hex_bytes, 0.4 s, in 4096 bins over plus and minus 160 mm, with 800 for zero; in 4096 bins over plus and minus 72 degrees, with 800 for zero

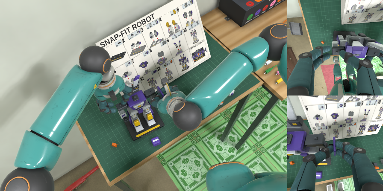R -22 727 392, -27 71 66, 90 -5 42, 1, tips 0 -10 144, 12 8 146, -12 7 146. L -164 679 340, 1 100 1, 91 -2 43, 22, tips 0 19 144, 12 -19 146, -12 -20 147. Base. Camera 898, -11 88 47, 99 12 0

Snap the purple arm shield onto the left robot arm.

7B8801846800800800FFF80081E7E78007E47F58007F47F3800800800800800800C9E80081880C800800800800800800800800800
